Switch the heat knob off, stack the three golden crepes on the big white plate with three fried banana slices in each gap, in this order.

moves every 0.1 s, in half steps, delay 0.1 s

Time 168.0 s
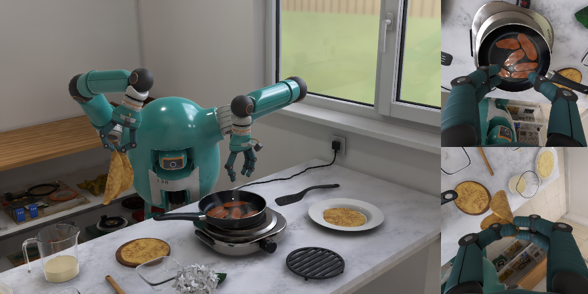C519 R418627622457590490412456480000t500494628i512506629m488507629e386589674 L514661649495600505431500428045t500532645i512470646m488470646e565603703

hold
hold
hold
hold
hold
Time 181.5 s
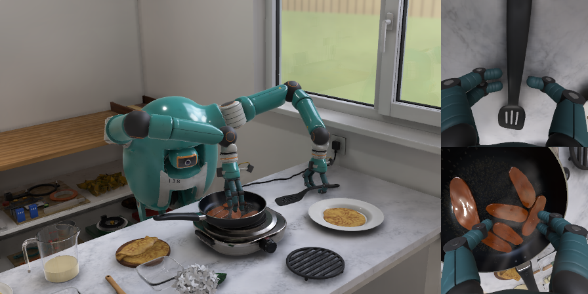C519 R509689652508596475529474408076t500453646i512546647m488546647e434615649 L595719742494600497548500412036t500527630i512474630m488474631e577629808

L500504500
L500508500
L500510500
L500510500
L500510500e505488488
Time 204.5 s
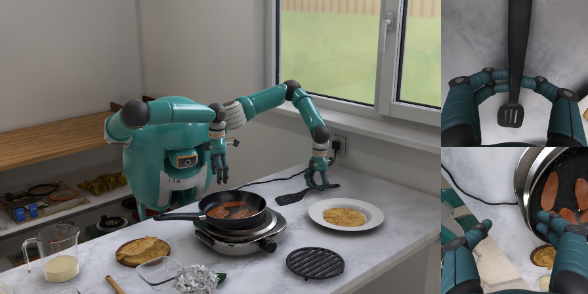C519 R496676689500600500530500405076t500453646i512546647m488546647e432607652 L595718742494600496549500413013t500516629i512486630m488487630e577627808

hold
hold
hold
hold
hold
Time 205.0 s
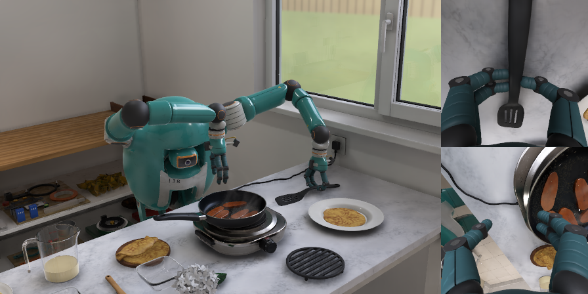C519 R496676689500600500530500405076t500453646i512546647m488546647e432607652 L595718742494600496550500413013t500516629i512486630m488487630e577627808

L500478500
L500454500
L499442498
L499440496500502500500
L501430489500506500500e496506508
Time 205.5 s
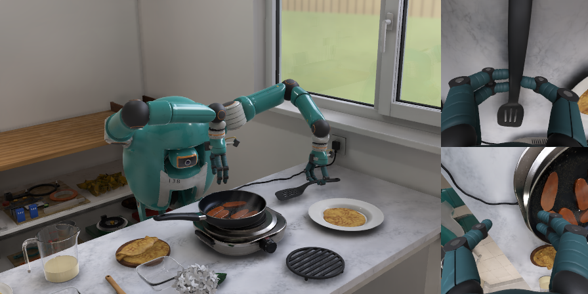C519 R496676690500600500530500405076t500453646i512546647m488546647e432607652 L595710742494600496550500413013t500516629i512486630m488487630e575627811

L502416480500512500500e503506497
L504406473500516500500e510502486
L506406467501518496500
L513412450499522490500
L518426438498526486500
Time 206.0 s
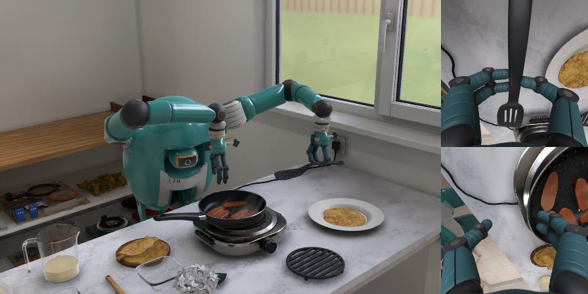C519 R496676690500600500530500405076t500453646i512546647m488546647e432607652 L596684735496600497538498407013t500516629i512486630m488487630e577626807

L522442432494528481500
L526458431493528477500
L525464429493528477500
L525466429494526477500
L525468429493526477500
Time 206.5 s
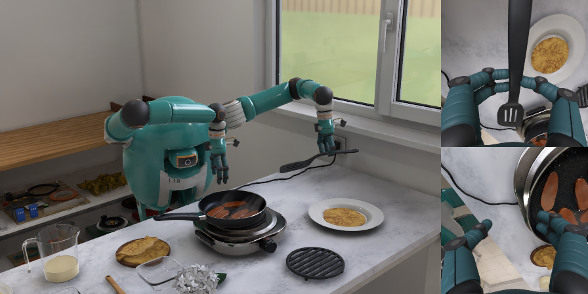C519 R496676690500600500530500405076t500453646i512546647m488546647e432607652 L602672718511599491514490401013t500516629i512486630m488487630e582623796

L526468431493526477500
L521472443493522479500
L517478455494518483500
L509488476497510490500
L504496492
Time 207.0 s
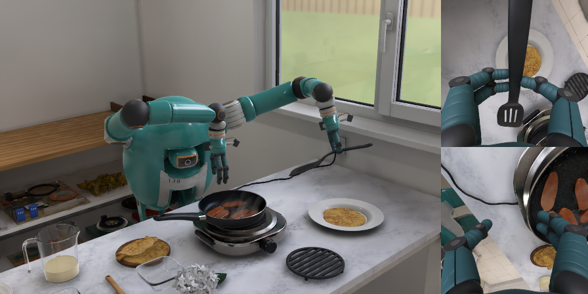C519 R496676689500600500530500405076t500453646i512546647m488546647e432607652 L609664701527594482489484402013t500516629i512486630m488487630e585620785

hold
hold
hold
hold
hold
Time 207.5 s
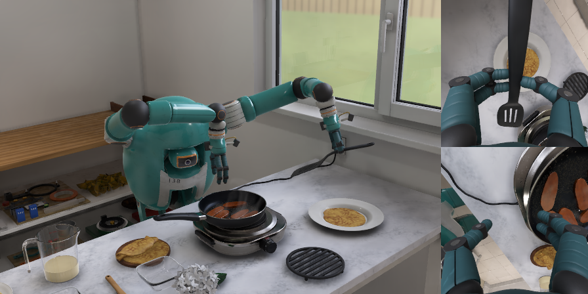C519 R496676689500600500530500405076t500453646i512546647m488546647e432607652 L609664700528594481488484402013t500516629i512486630m488487630e585620785

hold
hold
hold
hold
hold
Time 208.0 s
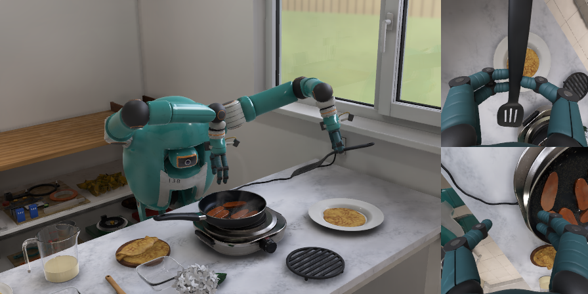C519 R496676689500600500530500405076t500453646i512546647m488546647e432607652 L609664700528594481488484402013t500516629i512486630m488487630e585620785

hold
hold
hold
hold
hold
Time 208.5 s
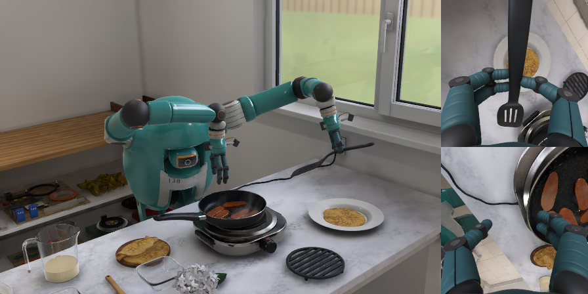C519 R496676689500600500530500405076t500453646i512546647m488546647e432607652 L609664700528594481488484402013t500516629i512486630m488487630e585620785

hold
hold
hold
hold
hold
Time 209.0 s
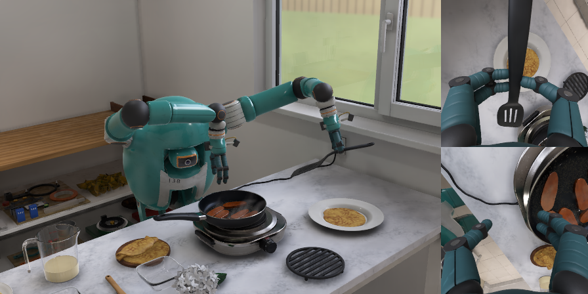C519 R496676689500600500530500405076t500453646i512546647m488546647e432607652 L609664700528594481488484402013t500516629i512486630m488487630e585620785

hold
hold
hold
hold
hold
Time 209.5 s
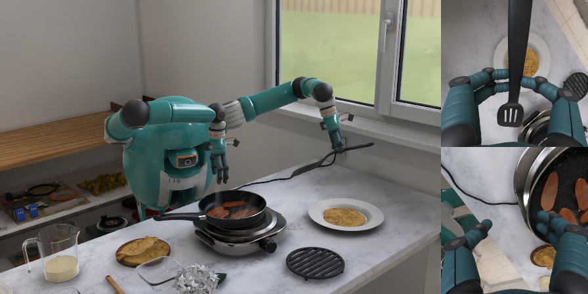C519 R496676689500600500530500405076t500453646i512546647m488546647e432607652 L609664700528594481488484402013t500516629i512486630m488487630e585620785

hold
hold
hold
hold
hold
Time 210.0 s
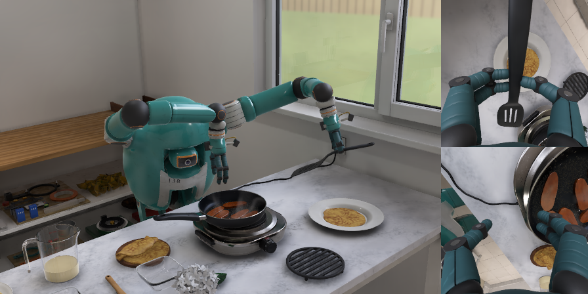C519 R496676689500600500530500405076t500453646i512546647m488546647e432607652 L609664700528594481488484402013t500516629i512486630m488487630e585620785

hold
hold
hold
hold
hold
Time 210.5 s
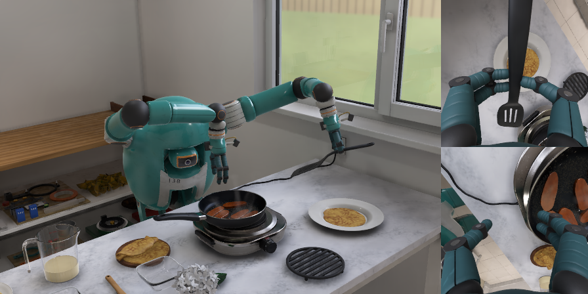C519 R496676689500600500530500405076t500453646i512546647m488546647e432607652 L609664700528594481488484402013t500516629i512486630m488487630e585620785

hold
hold
L477496476500510500500
L454494450500520500500
L437494430501524502500
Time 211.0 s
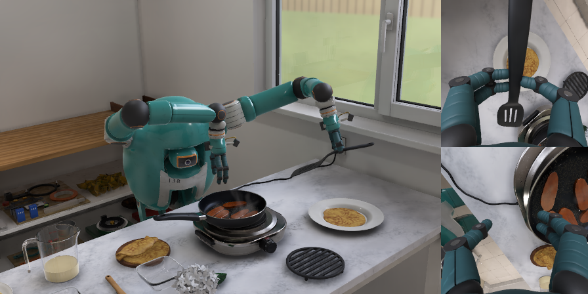C519 R496676690500600500530500405076t500453646i512546647m488546647e432607652 L606663697527594479483483403013t500516629i512486630m488487630e586619781

L430494422501526502500
L428492420498528501500e502480434
L428492422498530501500
L428490420498530501500
L428494420501528502500
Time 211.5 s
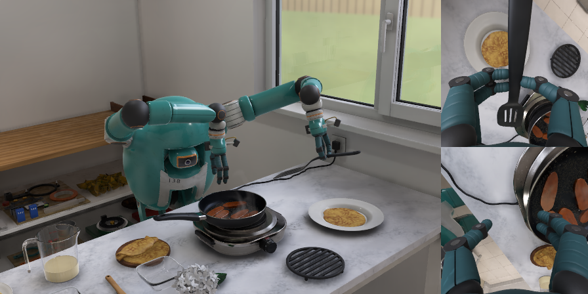C519 R496676690500600500530500405076t500453646i512546647m488546647e432607652 L587661676520594473459483410013t500516629i512486630m488487630e587614763

L428494420501528502500t500485490
L428494422498530501500e484486425
L425498424498530501500e480488426
L423500426498530501500e476488426
L422506429498532501500
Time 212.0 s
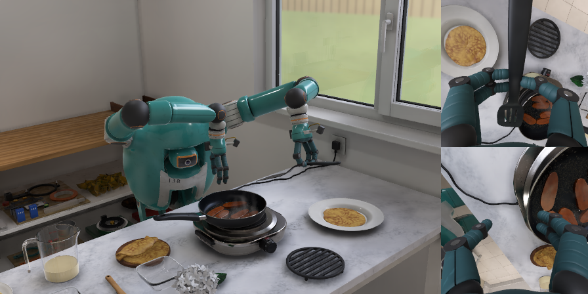C519 R496676689500600500530500405076t500453646i512546647m488546647e432607652 L569660656512594469438483423013t500516629i512486630m488487630e583612746

L420508429498532501500
L419514432500532500500
L418516434500532500500
L416518437500532500500
L418518436498532501500e457508434
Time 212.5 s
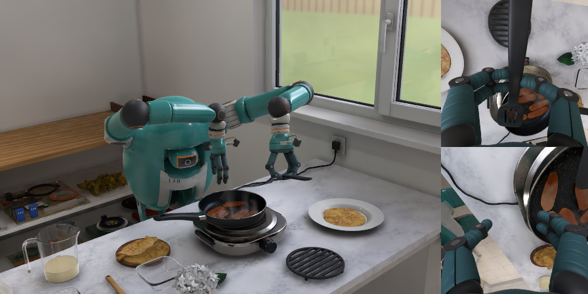C519 R496676689500600500530500405076t500453646i512546647m488546647e432607652 L545663636501594467417483447013t500516629i512486630m488487630e573613721

L426516442498530501500
L438512453500524500500
L464508474500514500500
L489502491
hold
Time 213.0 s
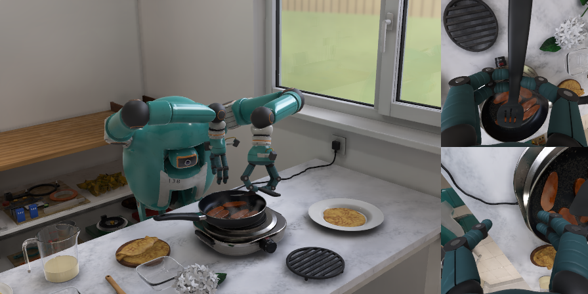C519 R496676689500600500530500405076t500453646i512546647m488546647e432607652 L529667624494594467408483466013t500516629i512486630m488487630e565615711

L501500502498500501500
L500500500
R500504500 L500502500
R499524498 L501512502498500501500
R499546498 L499526504496500499500
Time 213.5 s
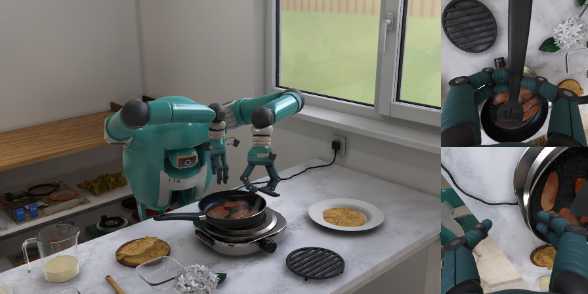C519 R496677689500600500530500405076t500453646i512546647m488546647e432608652 L529667624494594466408482466013t500516629i512486630m488487630e565615711

R499558498 L500532506493500498500
R501558496 L499532504494500500500
R502550493 L499530503
R506538492 L500530500498500501500
R508528493500502500500 L501528502
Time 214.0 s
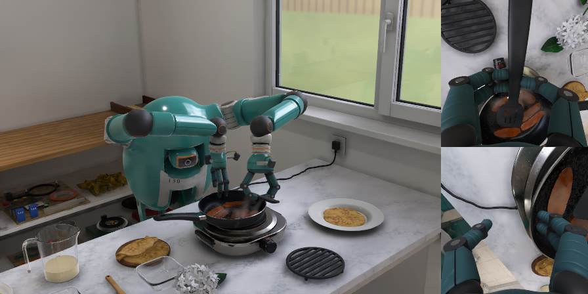C519 R496690688500600500530500405076t500453646i512546647m488546647e434615650 L529675625494592462408481467013t500516629i512486630m488487630e568618713

R511520494500504500500 L501524502502500499500
L500514500
R502504499 L500506500
R500500500
hold
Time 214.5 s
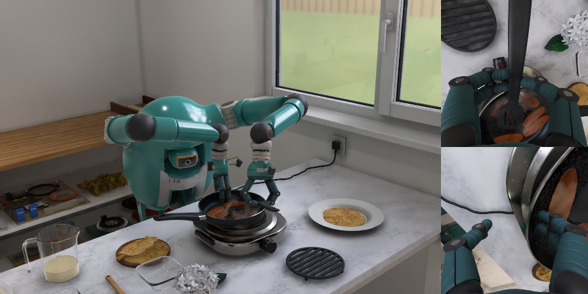C519 R498695687500600500528500404076t500453646i512546647m488546647e436618649 L529680625495593463408481467013t500516629i512486630m488487630e568620712

hold
hold
hold
hold
hold
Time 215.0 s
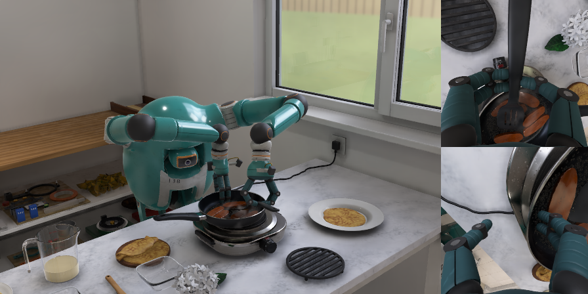C519 R498695687500600500528500404076t500453646i512546647m488546647e436618649 L529680625495593463408481467013t500516629i512486630m488487630e568620712

hold
hold
hold
hold
hold
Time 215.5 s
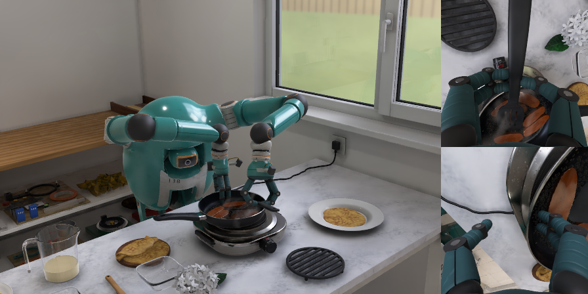C519 R498695687500600500528500404076t500453646i512546647m488546647e436618649 L529680625495593463408481467013t500516629i512486630m488487630e568620712

hold
hold
hold
hold
hold
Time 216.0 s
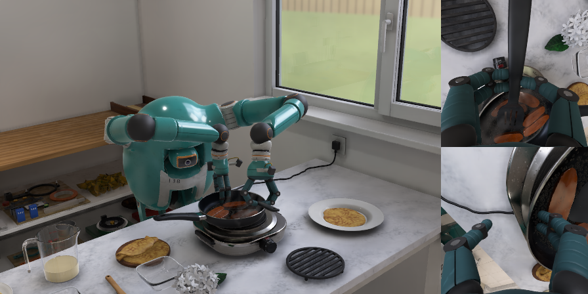C519 R498695687500600500528500404076t500453646i512546647m488546647e436618649 L529680625495593463408481467013t500516629i512486630m488487630e568620712

hold
hold
hold
hold
hold
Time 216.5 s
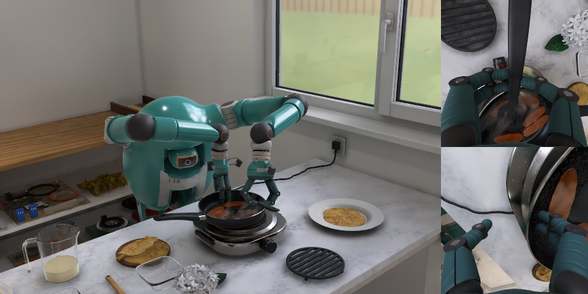C519 R498695687500600500528500404076t500453646i512546647m488546647e436618649 L529680625495593463408481467013t500516629i512486630m488487630e568620712

hold
hold
hold
hold
hold
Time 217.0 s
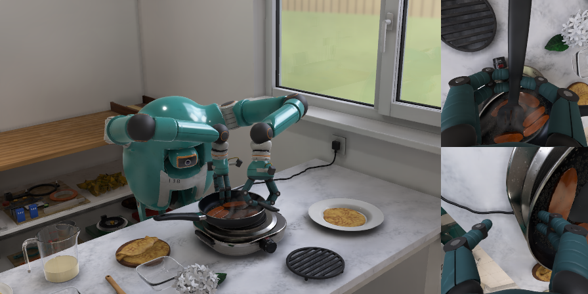C519 R498695687500600500528500404076t500453646i512546647m488546647e436618649 L529680625495593463408481467013t500516629i512486630m488487630e568620712

hold
R516500503500506500500
R529500505500512500500
R533500506500514500500
R532500502500514500500e523498513 L498500501
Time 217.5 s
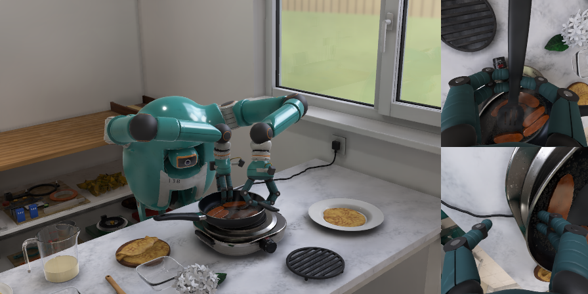C519 R502695688500600500523500403076t500453646i512546647m488546647e440619651 L529680625495593463408481467013t500516629i512486630m488487630e568620712

R532500500500514500500e523500513 L499500503
R529500499500512500500e518500511 L499502503502500499500
R519500500500508500500 L500510506506500500500
L497516509511500503500
L497520511513500502500
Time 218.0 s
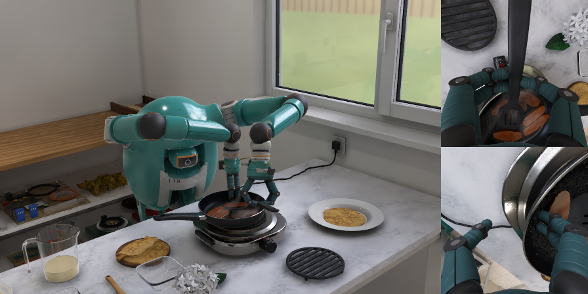C519 R508695688499600500513500401076t500453646i512546647m488546647e444618654 L529681626495593465408482466013t500516629i512486630m488487630e568620712

L499518509513500502500
L499520509513500502500
L497518511513500502500
R501498497 L499512515509500501500
R501496496 L499508517506500500500
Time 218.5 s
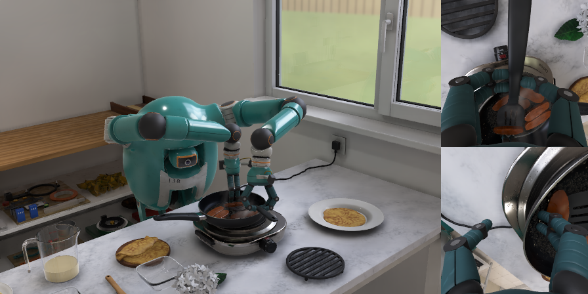C519 R508695688500600500513500401076t500453646i512546647m488546647e444619654 L528686629492597477408484464013t500516629i512486630m488487630e566623709

R502492487 L501508508508500499500
R503490478 L501506497513500502500
R503484476 L499504492518500503500
R500476481 L499500490520500502500
R501464491 L501498489524500503500
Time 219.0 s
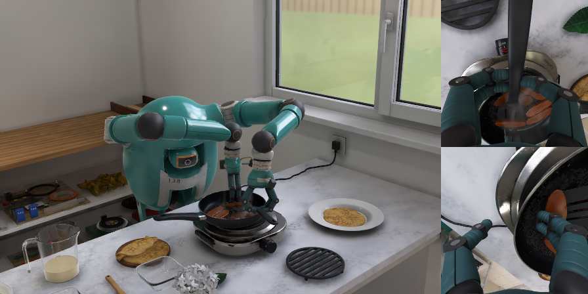C519 R509692683500600500513500401076t500453646i512546647m488546647e442617653 L528688630491599489408488462013t500516629i512486630m488487630e562625704

R502456499 L501496489526500502500
R499452511 L501494489522500503500
R496452520 L501490489516500503500
R495450529 L501488491511500501500
R497448535e502464518 L501484489
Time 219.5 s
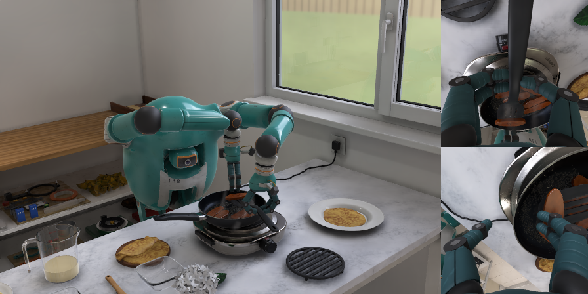C519 R509679686500600500513500401076t500453646i512546647m488546647e441611655 L529686628488599508409492460013t500516629i512486630m488487630e551627696

R495450537 L503484489504500499500
R497454535 L501486491
R499472521 L500492494503500501500
hold
L500500500500500500500
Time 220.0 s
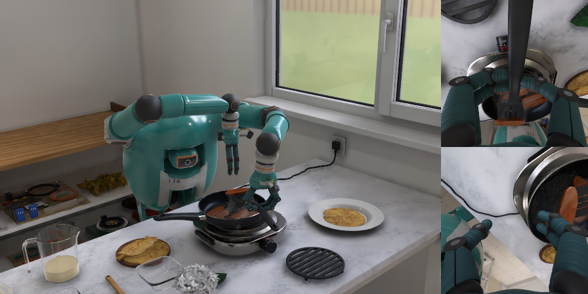C519 R508669693500600500513500401076t500453646i512546647m488546647e442605659 L529683626488599511409494460013t500516629i512486630m488487630e546627693

hold
hold
L517500513500492500500
L536500526500482500500
L555500539501472502500e565486546
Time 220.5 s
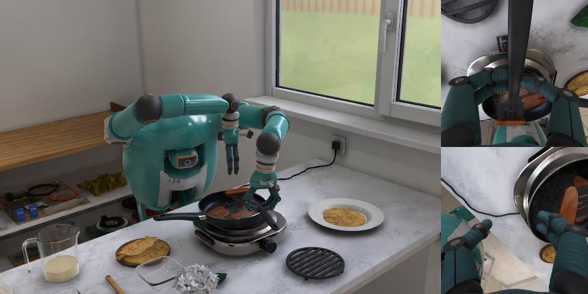C519 R508669693500600500513500401076t500453646i512546647m488546647e442605659 L531683627488599510410494457013t500516629i512486630m488487630e552626696

L562500547501466502500e571482557
L567498552500464500500
L570498553500464500500
L572500552500462500500
L572500552503462501500
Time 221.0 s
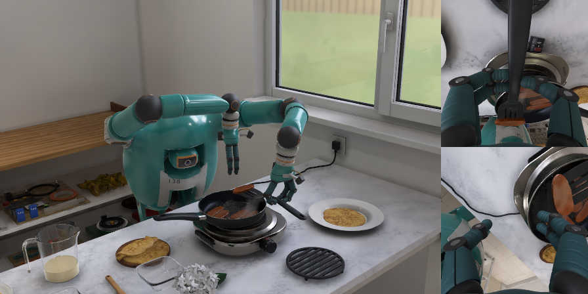C519 R508669693500600500513500401076t500453646i512546647m488546647e442605659 L549683640486599505428493430013t500516629i512486630m488487630e570623713

L572500552503462501500
L570500555501462502500
L570500555500462500500
L572500552502464499500e530490566
L570500553502464499500
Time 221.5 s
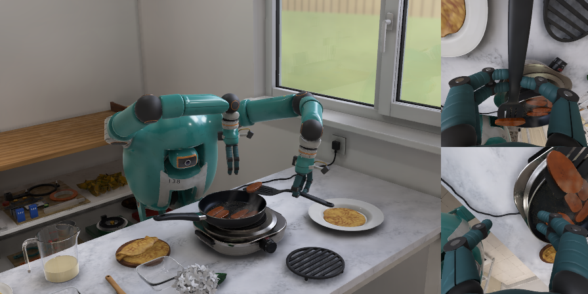C519 R508669693500600500513500401076t500453646i512546647m488546647e442605659 L566683653484599500455493411013t500516629i512486630m488487630e580622728

L570498553500462500500
L570500553500462500500
L572500552501462502500
L570500555501464502500
L570500553500464500500
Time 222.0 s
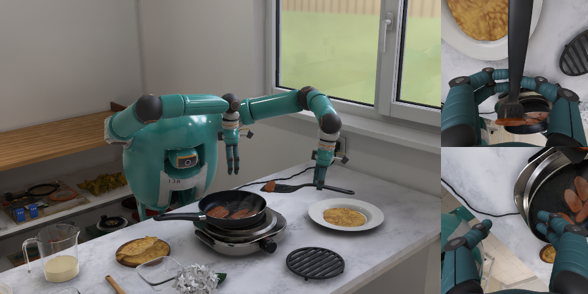C519 R508669693500600500513500401076t500453646i512546647m488546647e442605659 L587683669485599495492493401013t500516629i512486630m488487630e587621748

L567502552502462499500
L565506552502462499500
L563510553500462500500
L561512552500462500500
L554516550500462500500
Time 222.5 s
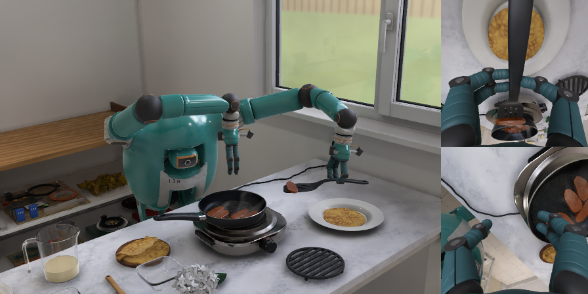C519 R508669693500600500513500401076t500453646i512546647m488546647e442605659 L605685683488599490527494404013t500516629i512486630m488487630e589622761

L550522549500464500500
L548526550499464498500
L543532549501462497500
L538536546502462499500
L534540546500462500500
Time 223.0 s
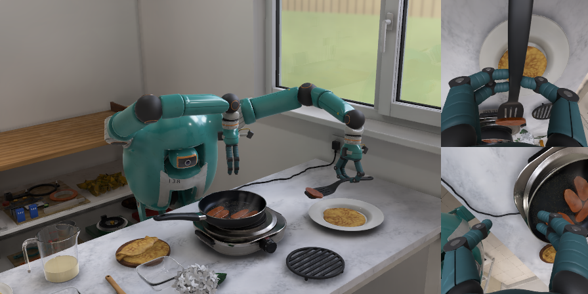C519 R508669693500600500513500401076t500453646i512546647m488546647e442605659 L617691695492599487556493417013t500516629i512486630m488487630e589623770

L532544546500462500500
L530546547500464500500
L527544544500464500500
L526540540501466497500
L517536528508476491500
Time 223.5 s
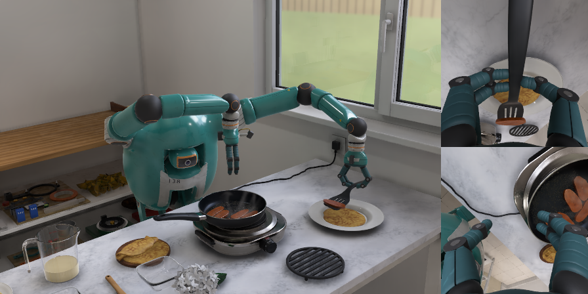C519 R508669693500600500513500401076t500453646i512546647m488546647e442605659 L626704709498599486583494444013t500516629i512486630m488487630e588625778

L507526515516486484500
L498508501522494478500
L493490492524498476500e501492477
L492476490520500479500
L494470494517500482500
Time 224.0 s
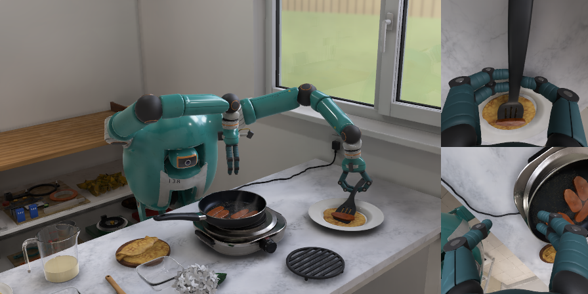C519 R508669693500600500513500401076t500453646i512546647m488546647e442605659 L628707711516599502586487451013t500516629i512486630m488487630e589624774

L495472497516500484500
L500470500515500487500
L508474506513500487500
L513478513511500490500
L519480519510500492500
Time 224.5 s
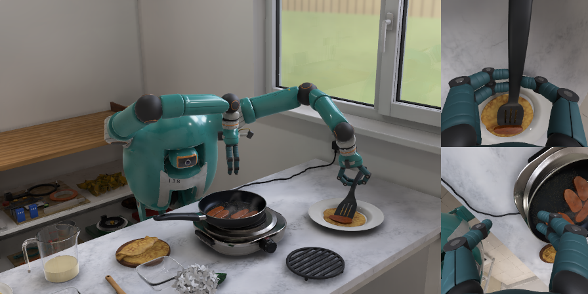C519 R508669693500600500513500401076t500453646i512546647m488546647e442605659 L628700712528595514584482449013t500516629i512486630m488487630e589623772

L522476522506500494500
L519460519501500497500
L514442517497500503500
L510436511494500506500
L508442510494500506500
